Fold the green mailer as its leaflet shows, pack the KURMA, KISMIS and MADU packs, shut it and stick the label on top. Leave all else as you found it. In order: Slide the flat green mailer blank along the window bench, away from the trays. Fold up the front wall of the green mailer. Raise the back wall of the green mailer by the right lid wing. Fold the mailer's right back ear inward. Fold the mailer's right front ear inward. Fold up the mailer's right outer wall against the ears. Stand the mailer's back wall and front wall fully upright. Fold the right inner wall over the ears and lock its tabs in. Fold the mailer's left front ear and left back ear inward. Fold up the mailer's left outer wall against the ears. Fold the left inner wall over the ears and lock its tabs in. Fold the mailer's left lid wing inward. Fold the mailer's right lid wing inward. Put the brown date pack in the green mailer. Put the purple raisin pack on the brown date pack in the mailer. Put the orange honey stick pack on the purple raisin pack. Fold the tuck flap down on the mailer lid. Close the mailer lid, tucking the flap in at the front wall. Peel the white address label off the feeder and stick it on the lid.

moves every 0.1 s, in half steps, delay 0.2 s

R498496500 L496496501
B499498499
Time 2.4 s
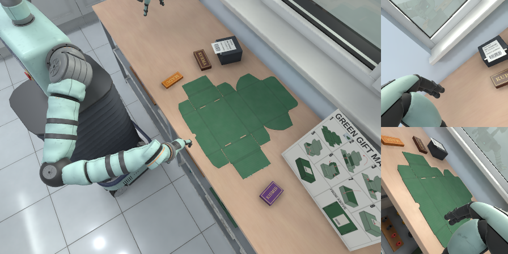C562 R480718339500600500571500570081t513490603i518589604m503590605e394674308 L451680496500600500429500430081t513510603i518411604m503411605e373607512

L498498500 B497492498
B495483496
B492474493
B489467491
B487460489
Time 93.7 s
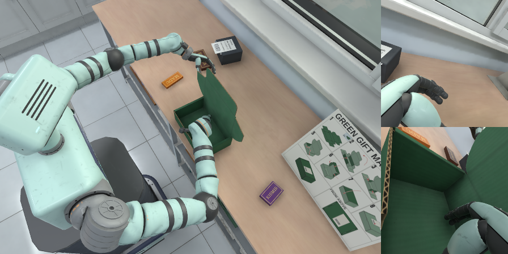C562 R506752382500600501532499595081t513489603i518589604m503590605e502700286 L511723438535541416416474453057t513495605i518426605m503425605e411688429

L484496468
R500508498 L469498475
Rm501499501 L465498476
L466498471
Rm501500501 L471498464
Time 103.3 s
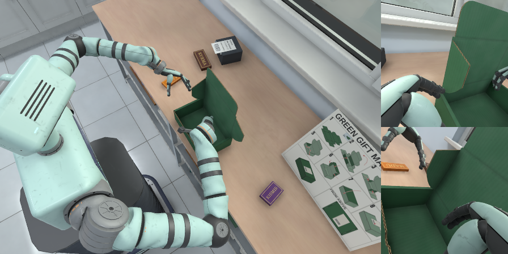C562 R503725367478596516550497587065t513500605i517575605m503579605e509692266 L478720411521562425408487463081t513509603i518413605m503411605e374679441

R538490449515520526500t501517500i500488500m500494500 L491496451528520499500
R542494448515520526500t500503500i500498500m500498500 L504498453528520499500
R544498450515520526500t500497500i501504500m500499500 L518500454528520499500
R544500450513520526500m500502500 L529502456530520499500
R544500450513520526500 L533502456530520497500
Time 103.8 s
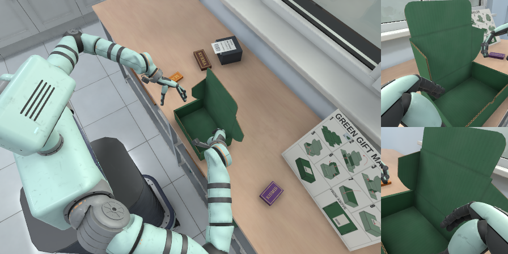C562 R512720353460585534565501576047t513511605i517568605m503573605e507691247 L473721398510581442402497479081t513510603i518412605m503410605e377675442

R544498451515520526500i500501500 L533500456528520497500
R543498458515520526500 L531502456528520499500
R547500467515520526500 L531504458530520499500
R565502488512518524500 L536508463530520497500
R579502512510516521500 L543516468528520497500
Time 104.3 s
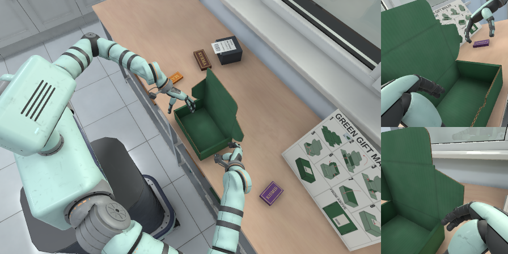C562 R524720341448567553577510562059t513504605i518575605m503575605e502689234 L482722387502594466400501498081t513510603i518412605m503410605e394678440

R587502531509516519500 L557532478528518497500
R589504543511516518500 L567546486528518497500
R587504545509514517500 L562560493522514498500
R579502545507514515500 L547574502514508498500
R540504544505510507500 L532586509508504497500
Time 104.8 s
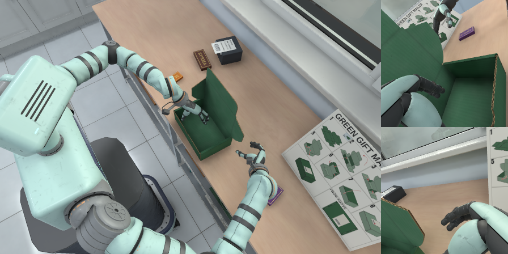C562 R547721345445548568583522551059t513504605i518575605m503575605e504694246 L497731380499600493402501518081t513510603i518412605m503410605e414681431

R499508539 L518586511e511540470
R480506534 L505558507e507526481
R475502533 L498528502
R473500529 L496514501
R470498524 L498512500
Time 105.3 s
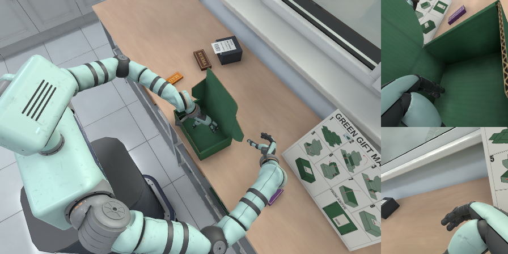C562 R556723356447541574584526547059t513504605i518575605m503575605e507696261 L506751382500600500402500522081t513510603i518412605m503410605e420690422

R465498506
R461498489 L496510501
R460500483
R459498487500498502500
R457498496
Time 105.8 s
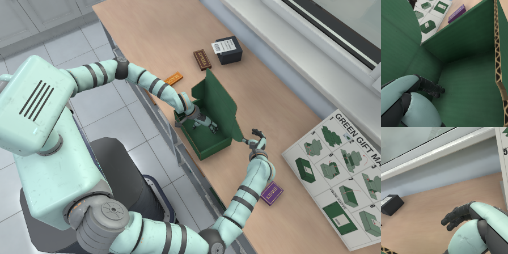C562 R547724360447542574585525547059t513504605i518575605m503575605e506697257 L506753382502600500402502522081t513510603i518412605m504411605e420692421

R454498504t500497499 Lm500499501
R454496514
R458496524t502494499
R465496531t502493500
R471496534t503493500 Lm500498502
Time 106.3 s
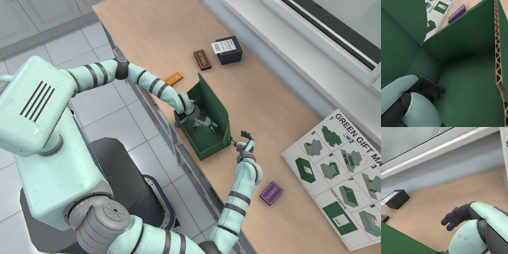C562 R536724359446541573584526547054t511508604i518575605m503575605e504698251 L506753382502600500402502522081t513511603i518412605m503411605e420692422

R482498524t503494500
hold
Rt502498500 L496510501499500506500
Rt502500500 Lt499499499
Rt501501500
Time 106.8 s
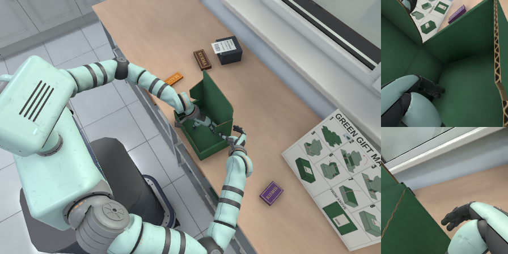C562 R530724364446541573584526547062t513501604i518575605m503575605e504698253 L506753382503600500402503522081t513511603i518412605m504411606e420692422

Rt501502500 Lt499500500m500498500
Rt500504500i500498500m500497500 Lt500501500i500501500m500499500
R499496506t500507500i500495500m500495500 Lt501495501i500505501m500503500
R496492511t499507501m500495500 L498510500t501488502i500508502m500506500
R494492511t500508501i500495500m500495500 Lt501486503i500507502m500506501
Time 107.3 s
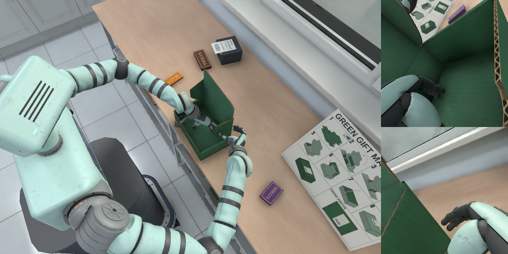C562 R530724364446541573584526548061t513501604i518574605m503575605e504698253 L506753382503600500402502522081t512510603i518413605m504411605e420692422

R494492511i500495500m500495500 Lt500488503i500503501
R494492511i500495500m500495500 Lt500492503i500499500m500503501
R494492511i500495500m500495500 Lt500497501i500497499m500501501
R494494513t501503500i500495500m500495500 Lt501500500i500496499
R494494513t501504500i500495500m500495500 Lt500502500i500496499m500500501
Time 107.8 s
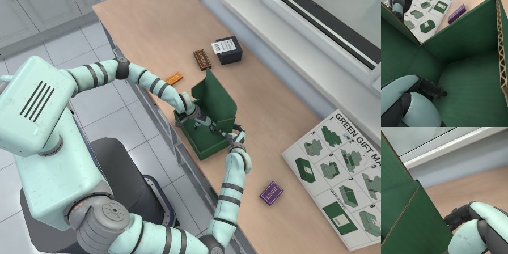C562 R529722367446541573584526547046t512508605i518567605m503567605e505698255 L506753381501600500402501522076t512504605i518419607m503412605e420691421

R494496513t501498500i500495500m501500500 Lt500503500i500495499
R495498515i500495500m500501500 Lt500503500i500496499
R495498515i500495500 Lt500504499i500497499m500499501
R496498513t502499500i500494500
R499498514t502504500i500498500m500499500 Li500498499
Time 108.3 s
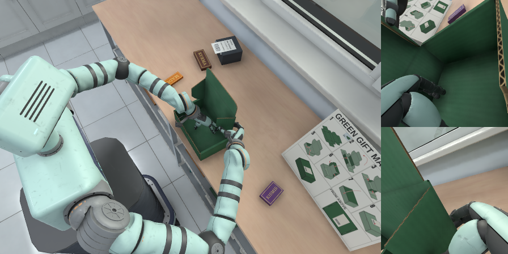C562 R528721370446541573584526548040t511509605i518559605m504563605e505698258 L506753381501600500402501522078t512505605i517415606m503412605e420692421

R500496514t502509500i500497499m500497500
R502496514 Lt501503499
R502498512t502508499i500496499m500496499
R499500508t501507499i500495499m500496499
Rt501507499i500495499m500496499 Lt500503499
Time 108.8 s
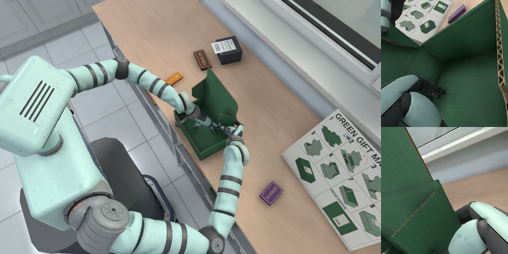C562 R528721373446541573584526548033t512513605i518554605m503562605e506698261 L506753381502600500402502522080t512506604i517415606m503412605e420692421

R500498502t501507499i500495499m500496500
Rt501508499i500495499m500496500
Rt500505499
Rt500504500i499495500m500498500
Rt500504500m500498500
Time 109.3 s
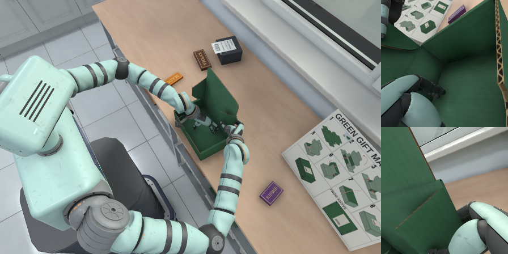C562 R528721375446541573584526547022t513519604i518550604m503556605e506698262 L506753382502600500402502522081t512508604i517415606m503412605e420692421

Rt500505499i500495499m500498500
Rt500506499i500494499m500497500
Rt500506499
Rm500498500
Rt500506499i500495498m500498500
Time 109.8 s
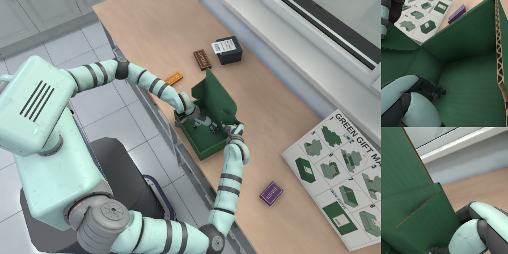C562 R528721374446541573584526547016t512521604i518548605m503553604e506698262 L506753382502600500402502522081t512509604i517415606m503412605e420692422

Ri500494498m500498500
Rt500506499m500498500
Rm500498500
Ri499495499
Rm500498500
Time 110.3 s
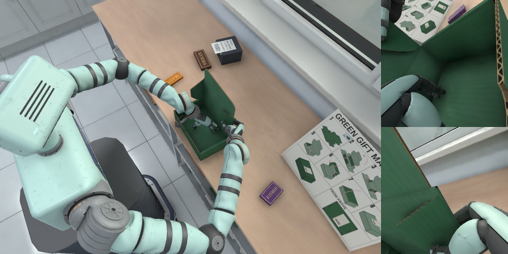C562 R528721375446541573584526547010t512524604i518544605m503550605e506698262 L506753382502600500402502522081t512509604i517415606m503412605e420692422

Rt500506499i499494498m500498499
Rt500504499i500495498
Rt500506499i500495498
Rt501508498i500494498
hold
Rt501510497i499492497m500497499
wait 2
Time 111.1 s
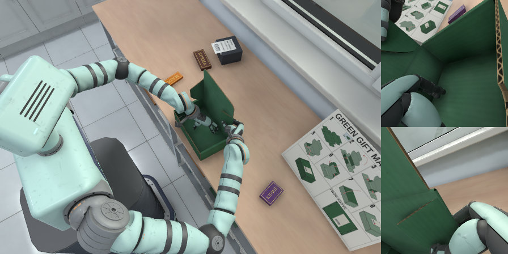C562 R528721374446541573584526547007t512526604i518543605m503548604e506698262 L506753382502600500402502522081t512509604i517415605m503412605e420692422

Ri499492497
hold
R498498502
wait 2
R500498500t501508498i499493497
R502498498t500503499i500498499m500499500
R501498496t500499500i500501500m500501500
R501498494t500499500i500501500m500502500
R501498494t500498500i500502500m500502500
R503498493t500498500i500502500m500503500
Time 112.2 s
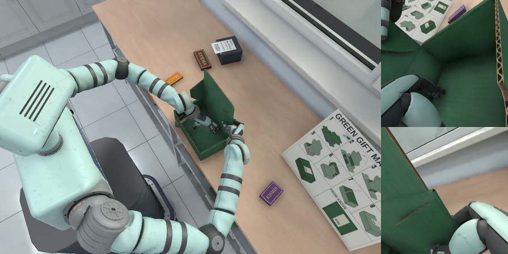C562 R528721374446541573584526547009t512524604i518544605m503548605e506698262 L506753382502600500402502522081t512509604i517414605m504411605e420692422

R507498484t501496500i500507500m500506500
R510498478t501490500i500518499m500513500
R512498476t501483499i500526497m500516500
R510498476t501477499i500524499m500518501
R510498476t502474497i500518500m500517500
